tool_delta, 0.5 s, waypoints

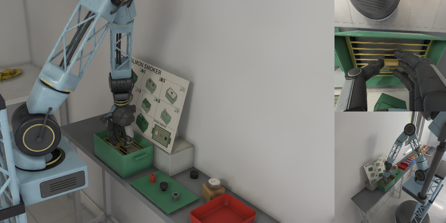R -164 830 1498, 1 100 9, -63 -6 78, 35, tips 0 -27 175, 30 18 177, 0 31 179, -30 18 177. Camera 929, 1 42 91, 100 -3 0

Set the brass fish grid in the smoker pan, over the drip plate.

R500499501500500500510t500493500i500507500m500507499r500507500
